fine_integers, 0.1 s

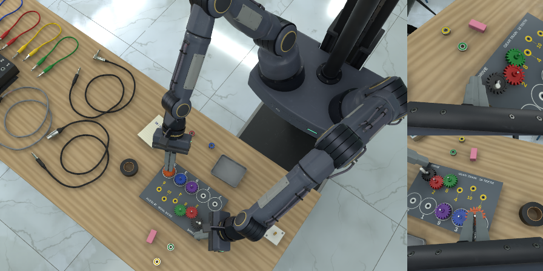R 577 -248 83, 53 22 -81, 38 -92 0, 3. L 691 -52 34, 34 -51 -79, -83 -56 0, 0. Base. Camera 876 71 1338, -33 -21 -92, -57 82 1
57712,-24810,8302,-28271,-5592,-9023,280,69055,-5244,3357,23958,-12801,8136,0,0,0,0

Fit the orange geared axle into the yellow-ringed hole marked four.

60062,-22154,8792,-28426,-5325,-9005,0,68992,-5213,3007,23989,-12807,8048,27,-5,-16,-4
